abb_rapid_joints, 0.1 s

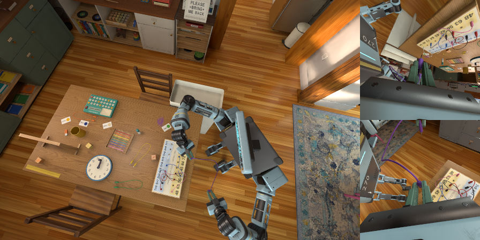R joints 139 49 -80 99 -43 77 -44, 473 -122 363, -12 70 -70, 98 18 0, 11. L joints 120 43 -53 99 124 -89 146, 473 127 362, -12 -70 -71, 99 -17 0, 12. Torso joints 331. Base. Camera 627 -71 1417, -19 -29 -94, -89 46 4
T_ROB_R: MoveAbsJ [138.7,48.5,-80.0,98.9,-43.4,77.2,-44.0], vmax, fine, tool0;
T_ROB_R: g_MoveTo 11.0;
T_ROB_L: MoveAbsJ [119.8,43.5,-53.3,99.1,123.5,-89.2,145.9], vmax, fine, tool0;
T_ROB_L: g_MoveTo 11.6;
Set_torso [331.4];
Set_base [0.0,0.0,0.0];

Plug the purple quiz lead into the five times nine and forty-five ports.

T_ROB_R: MoveAbsJ [137.4,49.3,-79.7,95.9,-43.5,79.5,-47.2], vmax, fine, tool0;
T_ROB_R: g_MoveTo 0.4;
T_ROB_L: MoveAbsJ [120.2,39.4,-54.7,96.8,121.3,-87.9,146.4], vmax, fine, tool0;
T_ROB_L: g_MoveTo 0.0;
Set_base [-0.1,0.0,0.0];
